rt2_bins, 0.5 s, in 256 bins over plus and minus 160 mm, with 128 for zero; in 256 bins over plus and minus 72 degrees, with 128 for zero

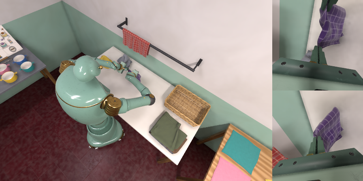R 544 -60 178, 70 17 -69, -70 0 -71, 3. L 542 64 175, 69 -17 -70, -71 1 -70, 2. Base. Camera -155 -552 1288, 43 29 -86, 64 -77 6

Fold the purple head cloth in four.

0 128 127 128 128 128 128 246 128 128 128 128 128 128 247 128 128 128
